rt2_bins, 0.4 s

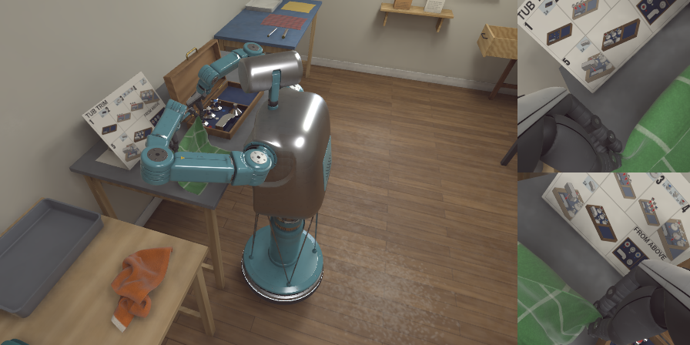R 490 -140 985, -21 0 -98, 98 0 -21, 0, tips 14 40 125, 24 49 125, 6 50 126. L 489 114 984, -21 0 -98, -98 0 21, 0, tips 14 -34 124, 24 -45 124, 6 -48 126. Base. Camera -146 954 1824, 22 -69 -69, -95 -31 1

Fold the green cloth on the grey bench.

0 181 127 83 128 118 128 255 128 128 128 128 128 128 128 128 128 181 128 83 127 118 128 255 128 128 128 128 128 128 128 128 128 128 128 128
